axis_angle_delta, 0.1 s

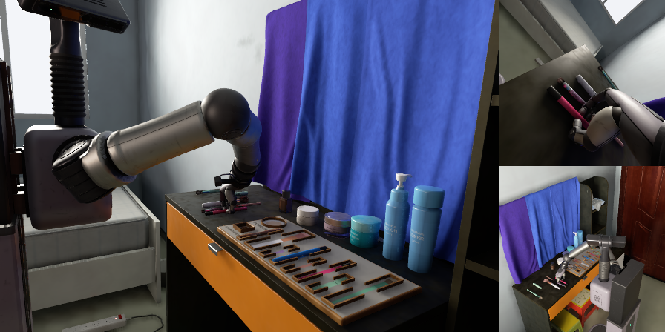R 446 -7 748, 0 1 -100, 7 100 1, 3, tips 14 27 91, 15 47 92, 6 37 62, -8 34 55. Base. Camera 6 -849 1061, 51 84 -18, 86 -51 3

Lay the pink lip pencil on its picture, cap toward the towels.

position: 0.0 -0.1 -0.1; rotation: -0.97 -0.08 0.21 0.3; gripper: 0.0; thumb: 0.1 0.4 -0.2; index: 0.0 -0.1 -0.2; middle: 0.0 0.0 -0.2; ring: 0.0 0.0 -0.2
